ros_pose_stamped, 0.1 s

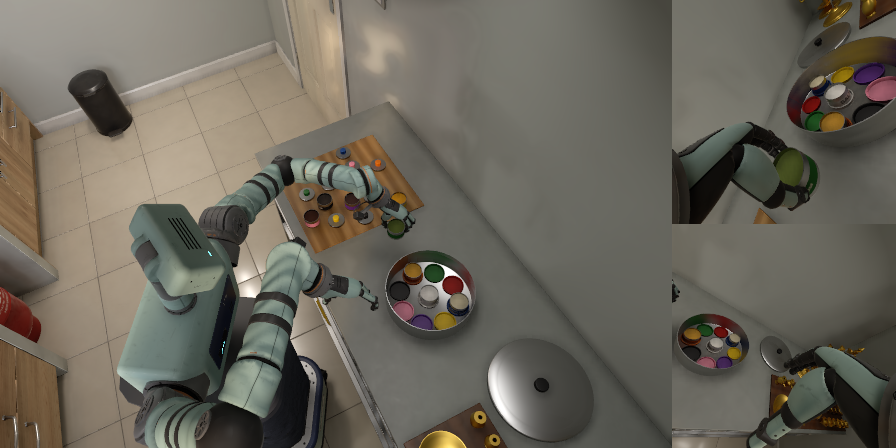R 404 21 367, 0 -1 -100, 100 0 0, 81, tips 13 -10 103, 18 89 104, 3 90 105. L 503 371 125, -1 1 -100, -99 13 1, 46, tips 12 -10 104, 17 -68 105, 3 -68 105. Base. Camera 489 -365 1232, -12 55 -82, 99 8 -9
right_pose: {position: {x: 0.4045, y: 0.0209, z: 0.3673}, orientation: {x: 0.707, y: 0.708, z: -0.002, w: 0.001}}
right_gripper: {position: 0.0806}
right_thumb: {thumb_x: 0.0126, thumb_y: -0.0103, thumb_z: 0.1033}
right_index: {index_x: 0.0178, index_y: 0.0890, index_z: 0.1043}
right_middle: {middle_x: 0.0034, middle_y: 0.0896, middle_z: 0.1053}
left_pose: {position: {x: 0.5028, y: 0.3712, z: 0.1252}, orientation: {x: 0.658, y: -0.753, z: -0.006, w: 0.003}}
left_gripper: {position: 0.0458}
left_thumb: {thumb_x: 0.0123, thumb_y: -0.0098, thumb_z: 0.1043}
left_index: {index_x: 0.0175, index_y: -0.0678, index_z: 0.1052}
left_middle: {middle_x: 0.0028, middle_y: -0.0685, middle_z: 0.1049}
base: {forward: 0.0000, left: 0.0000, turn_left: 0.000}

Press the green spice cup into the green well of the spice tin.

right_pose: {position: {x: 0.4044, y: 0.0208, z: 0.3674}, orientation: {x: 0.706, y: 0.708, z: -0.002, w: 0.001}}
left_pose: {position: {x: 0.5465, y: 0.3372, z: 0.1261}, orientation: {x: 0.614, y: -0.789, z: 0.002, w: -0.001}}
left_gripper: {position: 0.0308}
left_thumb: {thumb_x: 0.0129, thumb_y: -0.0238, thumb_z: 0.1026}
left_index: {index_x: 0.0170, index_y: -0.0574, index_z: 0.1042}
left_middle: {middle_x: 0.0031, middle_y: -0.0634, middle_z: 0.1040}
base: {forward: 0.0000, left: 0.0002, turn_left: 0.000}
